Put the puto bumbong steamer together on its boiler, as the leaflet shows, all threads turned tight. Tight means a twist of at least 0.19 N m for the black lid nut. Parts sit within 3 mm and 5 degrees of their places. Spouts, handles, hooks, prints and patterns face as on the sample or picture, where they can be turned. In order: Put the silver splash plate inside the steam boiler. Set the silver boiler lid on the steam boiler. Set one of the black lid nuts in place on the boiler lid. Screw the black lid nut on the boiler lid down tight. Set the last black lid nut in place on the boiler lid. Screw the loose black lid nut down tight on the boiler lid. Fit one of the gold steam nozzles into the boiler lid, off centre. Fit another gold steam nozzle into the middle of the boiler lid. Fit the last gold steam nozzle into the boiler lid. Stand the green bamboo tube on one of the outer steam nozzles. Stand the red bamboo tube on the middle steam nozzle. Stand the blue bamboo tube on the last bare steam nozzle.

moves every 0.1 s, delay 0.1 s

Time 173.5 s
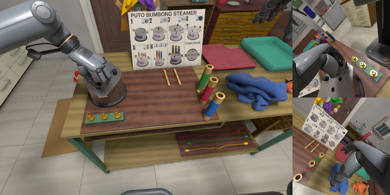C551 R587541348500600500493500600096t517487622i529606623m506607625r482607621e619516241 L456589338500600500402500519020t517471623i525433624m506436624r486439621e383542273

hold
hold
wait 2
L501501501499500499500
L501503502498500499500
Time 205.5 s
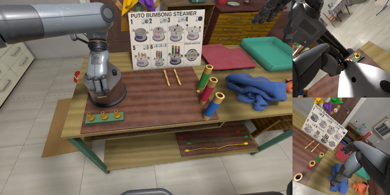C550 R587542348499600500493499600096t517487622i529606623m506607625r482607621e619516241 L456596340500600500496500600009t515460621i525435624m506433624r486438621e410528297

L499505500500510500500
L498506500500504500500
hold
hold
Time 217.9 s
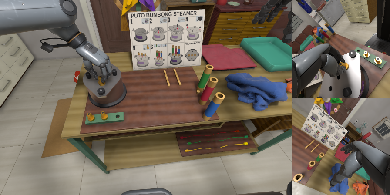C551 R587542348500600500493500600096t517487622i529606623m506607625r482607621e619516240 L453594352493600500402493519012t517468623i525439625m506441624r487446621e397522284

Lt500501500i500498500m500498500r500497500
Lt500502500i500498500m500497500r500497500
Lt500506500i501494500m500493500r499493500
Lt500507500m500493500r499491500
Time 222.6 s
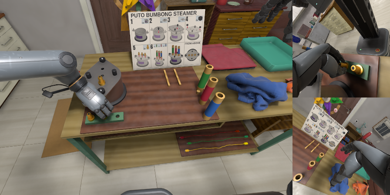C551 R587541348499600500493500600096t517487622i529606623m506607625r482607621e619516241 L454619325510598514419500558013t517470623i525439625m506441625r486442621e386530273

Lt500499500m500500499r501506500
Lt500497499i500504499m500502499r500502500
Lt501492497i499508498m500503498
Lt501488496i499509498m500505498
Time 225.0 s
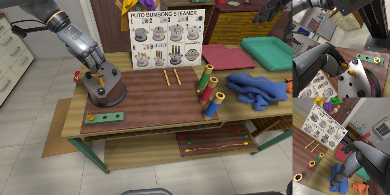C551 R587541348500600500493500600096t517487622i529606623m506607625r482607621e619516240 L451576351508599515410501544009t516467623i525440625m506442625r487446621e393519278

L495519539501492500500
L497527527501495500500
L499527514501497501500
L499520505
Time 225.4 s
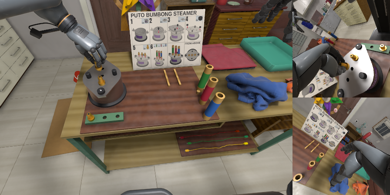C551 R587541348500600500493500600096t517487622i529606623m506607625r482607621e619516240 L450586364506599516407500536009t516467623i525440625m506442625r487446621e398525286

L500510500
hold
L500500499
hold
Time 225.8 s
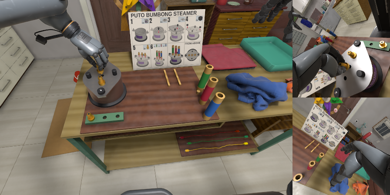C551 R587541348500600500493500600096t517487622i529606623m506607625r482607621e619516240 L450589364506598516407500536009t516467623i525440625m506442625r487446621e398526287

hold
L500502500499500500500
L501503499498500500500
L502504499497500501500
L502504500497500501500e502506504
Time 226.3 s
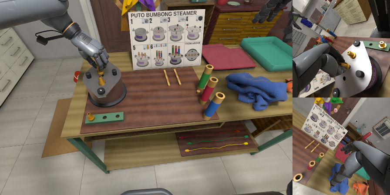C551 R587541348500600500493500600096t517487622i529606623m506607625r482607621e619516240 L450590364505599514407500536009t516467623i525440625m506442625r487446621e399526288

L502506500
L501507500
L500508499t503488496i499509497
L500507500
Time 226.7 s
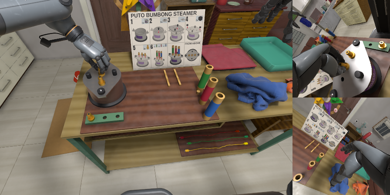C551 R587542348500600500493500600096t517487622i529606623m506607625r482607621e619516240 L450593364505599512407500536009t517467623i525440625m506442625r487446621e399529289

L500504500
hold
hold
Lt501494499i500505499m500502499
Lt500500501i500501500m500501500
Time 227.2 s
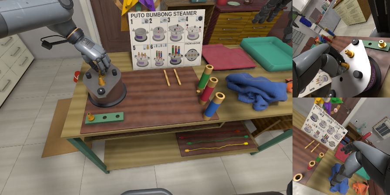C551 R587542348500600500493500600096t517487622i529606623m506607625r482607621e619516240 L450595364505599512407500536010t517467623i525440625m506442625r487446621e399529289

Lt500501500i500499500m500499500r500499500
L500501500t500501500i500498500m500498500r500498500
Lt500501499i500498499m500497499r500497500
Lt500502500i500497500m500497500r500496500
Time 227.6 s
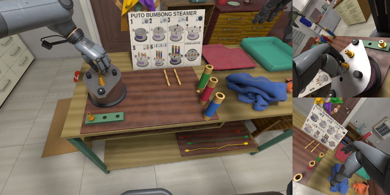C551 R587542348500600500493500600096t517487622i529606623m506607625r482607621e619516240 L450595364505599512407500536014t517469623i525438625m506440625r487444621e399529289

Lt500506500i501494500m500491500r499491500
Lr499491499
Lt500503500r499491500
hold
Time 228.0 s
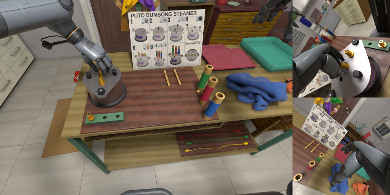C551 R587542348500600500493500600096t517487622i529606623m506607625r482607621e619516240 L450595364505599512407500536026t517475623i525432625m506432625r486434621e399529289

hold
hold
hold
L500493500
L499485498t500501500i500499500r500499500
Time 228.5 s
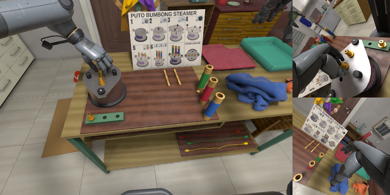C551 R587542348500600500493500600096t517487622i529606623m506607625r482607621e619516240 L450594364505599512407500536027t517475623i525432625m506431625r486432621e399529289

L497479488499503501500
L494478476498508501500t500502500i500498500m500498500r500498500
L490481465497511501500e488487482
L488486456496514502500t500503501i500498500m500498500r500498500
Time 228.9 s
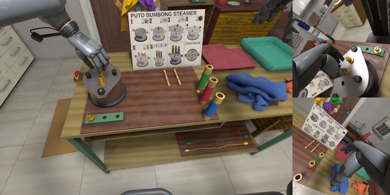C551 R587542348499600500493500600096t517487622i529606623m506607625r482607621e619516240 L448585354505599509411500545030t517476623i526430625m506430625r485430621e395525283

L488489452496515503500
L488493452496515503500t500502500i500498500m500498500r500498500
L488506454495515503500
L489521458496514503500t500501500i500498500e489501484
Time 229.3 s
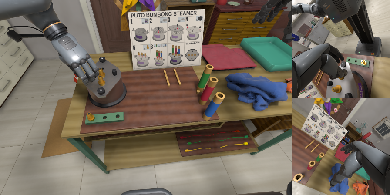C551 R587541348499600500493500600096t517487622i529606623m506607625r482607621e619516241 L443583334502600504423500564034t517479624i526428625m506428625r485428621e388523273

L492535470497510502500i500499500e493504491
L495544481498506501500
L498546490498503501500
L500542496
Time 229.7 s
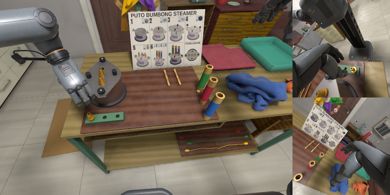C551 R587541348500600500493500600096t517487622i529606623m506607625r482607621e619516241 L441600324500600500430500571036t517479624i526427625m506427625r485427621e386527271

L500532499
L500520500
L500509500
hold
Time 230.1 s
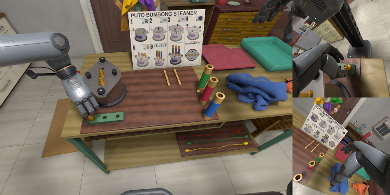C551 R587541348500600500493500600096t517487622i529606623m506607625r482607621e619516240 L441610324500600500430500572036t517479624i526427625m506427625r485427621e386530274

hold
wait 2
L501504500
L502509500t500499500i500501500m500501500r500501500e503500505
L501514501
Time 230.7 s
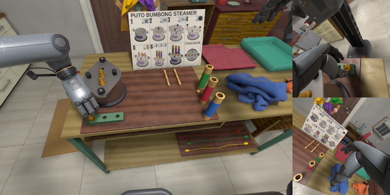C551 R587541348500600500493500600096t517487622i529606623m506607625r482607621e619516241 L441611324500600500430500572036t517479624i526427625m506427625r485427621e386530274

L501515501t500499500
L500515500t500499500i500501500m500501500
L500511500
L500506500
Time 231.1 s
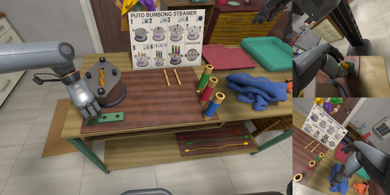C551 R587542348500600500493500600096t517487622i529606623m506607625r482607621e619516240 L441618324500600500430500572033t517478624i526428625m506429625r485428621e387533276

hold
hold
Lt500497500i500503500m500503500r500503500
Lt500495500i500505500m500505500r501506500
Lt500495500i500505500m500505500
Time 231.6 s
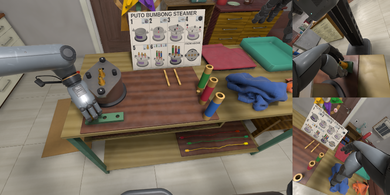C551 R587542348500600500493500600096t517487622i529606623m506607625r482607621e619516240 L441619324500600500430500572030t517477624i526430625m506431625r485430621e387533276

Lt500495500i500505500m500505500r501506500
Lt500496500i500505500m500505500r501506500
Lt500495500i499505500m500505500r501506500
Lt500495500i499506500m500505500r501506500
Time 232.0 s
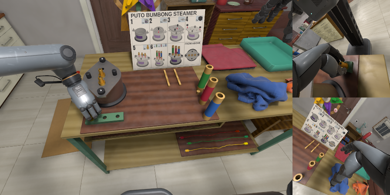C551 R587542348500600500493500600096t517487622i529606623m506607625r482607621e619516240 L441619324500600500430500572017t517471624i525436625m506437625r486438621e387533276

Lt500495500i500500499m500505500r501506500
Lt500499500m500505500r501506500
Lt500496498i500505499m500501499
Lt501491497i499509499m500501498
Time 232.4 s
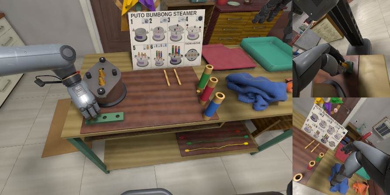C551 R587542348500600500493500600096t517487622i529606623m506607625r482607621e619516240 L441619324500600500430500572012t517468624i525437624m506441625r487445622e387533276

Lt501488496i499509498m500502498
Lt501489497
L500500500
hold
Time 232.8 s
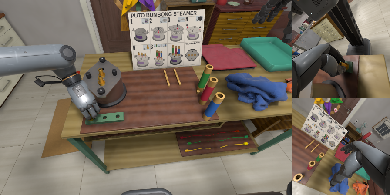C551 R587542348500600500493500600096t517487622i529606623m506607625r482607621e619516240 L441619324500600500430500572010t516466623i525439625m506441624r487447621e387533276

hold
L500493500
L500485500
L500473500t502489497i499508498m500503499
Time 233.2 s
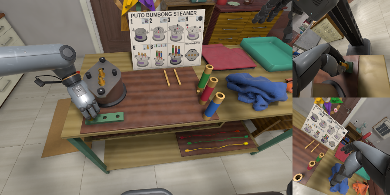C551 R587542348500600500493500600096t517487622i529606623m506607625r482607621e619516240 L441617324500600500430500572010t516466623i525439625m506441624r487447621e387532275

L500462501t502488496i499509497
L501455504500499500500t502487496i499510497m500504499e501484493
L501453510500497500500t503486495i499511496m500504498e504483497
L502454518500495500500
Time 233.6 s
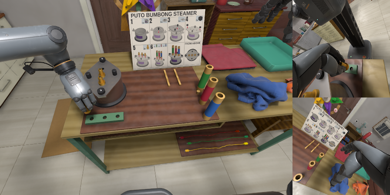C551 R587541348500600500493500600096t517487622i529606623m506607625r482607621e619516241 L441600326500600501429500571009t516466623i525439625m506441625r487447621e387525272

L503458526499493500500
L504464533499491500500
L505471539500489500500
L506478544500487500500e521496524
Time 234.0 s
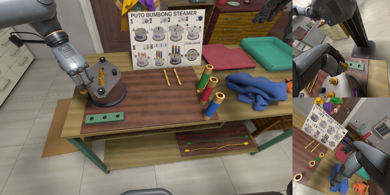C551 R587541348500600500493500600096t517487622i529606623m506607625r482607621e619516241 L443583338500600500421500562009t517466623i525440625m506441624r487447621e392523279

L507483547500486500500e525498527
L507487548501486500500e527501527
L506490549501486500500e530504528
L506498549501486500500e534507529
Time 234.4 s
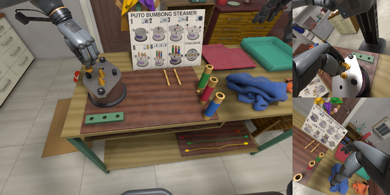C551 R587541348500600500493500600096t517487622i529606623m506607625r482607621e619516240 L445575358500600499410500544009t517466623i525440625m506441624r487447621e404523291

L506508546501487500500e535514528
L504522534501490500500e524521521
L502532520501494500500e511523513
L500530509
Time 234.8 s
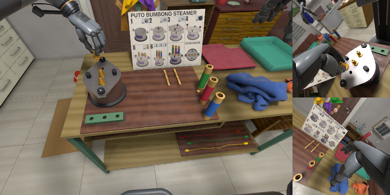C551 R587541348499600500493500600096t517487622i529606623m506607625r482607621e619516240 L447581375500600499404501529009t517466623i525440625m506441624r487447621e415531300

L499521502
L500510499
hold
hold
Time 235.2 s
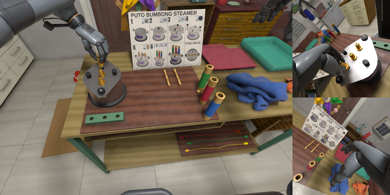C551 R587541348500600500493500600096t517487622i529606623m506607625r482607621e619516241 L447589377500600500404500528009t517466623i525440625m506441624r487447621e415534301

hold
hold
L501503500498500500500
L502506500497500500500
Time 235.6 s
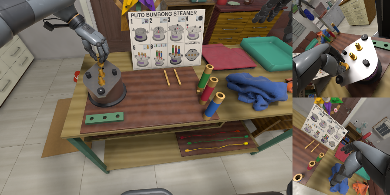C551 R587541348500600500493500600096t517487622i529606623m506607625r482607621e619516241 L448589377500600499404501528009t517466623i525440625m506441624r487447621e415534301

L502508500
L500508500
L499508499
L499508499
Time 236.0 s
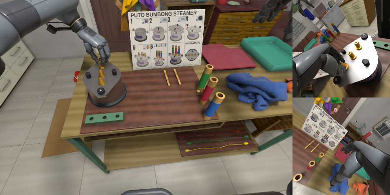C551 R587541348500600500493500600096t517487622i529606623m506607625r482607621e619516240 L448593377500600498404501528009t517466623i525440625m506441624r487447621e416536302

L500505500
hold
hold
hold
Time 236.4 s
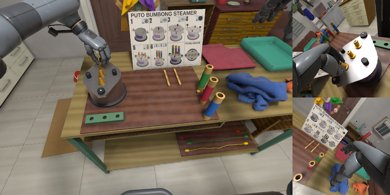C551 R587541348499600500493500600096t517487622i529606623m506607625r482607621e619516241 L448594377500600498404501528009t517466623i525440625m506441624r487447621e416537302

Lt502490497i499508497m500503499
Lt501496499i500503499m500501499
Lt500501500i500499500m500499500r500499500
Lt500501500i500499500m500499500r500498500
Lt500502500i500498500m500498500r500497500
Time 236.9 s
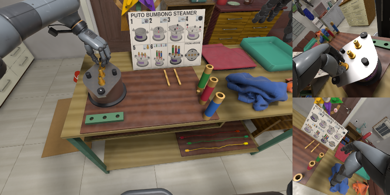C551 R587541348500600500493500600096t517487622i529606623m506607625r482607621e619516241 L448594377500600498404501528012t516468623i525438625m506440624r487446621e416537302

Lt500502500i500498500m500497500r500497500
Lt500506500i501494500m500493500r499493500
Lm500493500r499488500
Lr499491500
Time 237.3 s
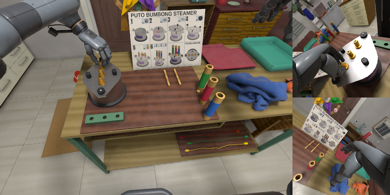C551 R587541348500600500493500600096t517487622i529606623m506607625r482607621e619516241 L448594377500600498404501528023t516473623i525433625m506433624r486438621e416537302

Lt500502500r499493500
hold
hold
L500492500
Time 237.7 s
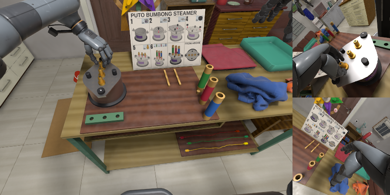C551 R587541348500600500493500600096t517487622i529606623m506607625r482607621e619516241 L448594377500600498404501528026t516474623i525431625m506431624r485431621e416537302

L502483500500499500500t500501501
L509474499500498500500
L520470497501497500500t501502500i500499499m500498500r500499500e499482496
L535477497502494499500i500499500e498481495
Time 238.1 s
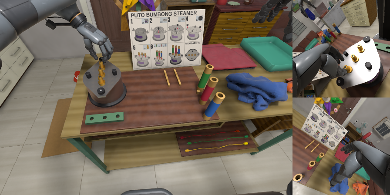C551 R587541348500600500493500600096t517487622i529606623m506607625r482607621e619516240 L452584376500600498403501525028t516476624i525431625m506431624r485430621e416532301

L547490496502492499500t500502500i500498500r500498500
L553498496502491500500i500498500m500499500
L554499497503491500500t500502500i500497500m500498500r500498500e506490500
L554499496503491499500i500498500e509489501
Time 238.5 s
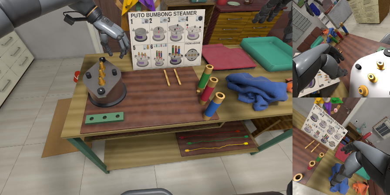C551 R587541348500600500493500600096t517487622i529606623m506607625r482607621e619516240 L474582375500600502401500513032t517478624i526429625m506429624r485428621e417527300

L555499495503491499500t500502500i500498500m500498500r500498500e512490502
L555499496503491500500e517490503
L554499496503491500500t500502500i500498500m500498500r500498500e521489504
L554500496503491500500t500502500e524488503
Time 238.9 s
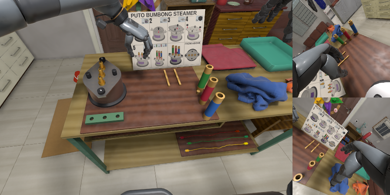C551 R587541348500600500493500600096t517487622i529606623m506607625r482607621e619516241 L498581374500600505400500499036t517480624i526427625m506427624r485426621e424523302

L554500496503491500500t500502500i500498500m500498500r500498500e527489503
L554499496503491500500t500502500e531489502
L554499496503491500500t500502500i500498500m500498500r500498500e535489501
L555499497503491500500t500502500m500498500e540491500
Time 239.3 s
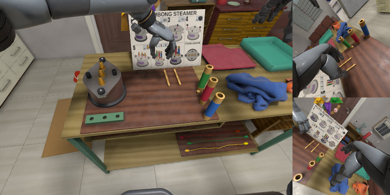C551 R587541348500600500493500600096t517487622i529606623m506607625r482607621e619516240 L521581372499600509401500486041t517482624i526424625m506425624r485424621e438518303

L555499497504491500500t500502500i500498500m500498500r500498500e543491498
L554500496504491500500t500502500i500498500m500498500e546493496
L554499496503490501500t500502500i500498500m500498500r500498500e549497493
L554499497503490501500t500502500i500498500r500498500e552502491
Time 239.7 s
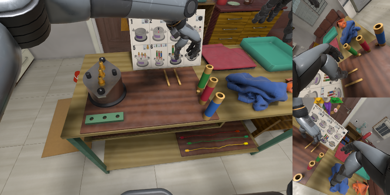C551 R587541348500600500493500600096t517487622i529606623m506607625r482607621e619516241 L545580371496599512404500472045t516484624i526422625m506422624r485422621e458516301

L551499497503492500500
L532500498502495500500e526512496
Le502514505
L499499502e490515509
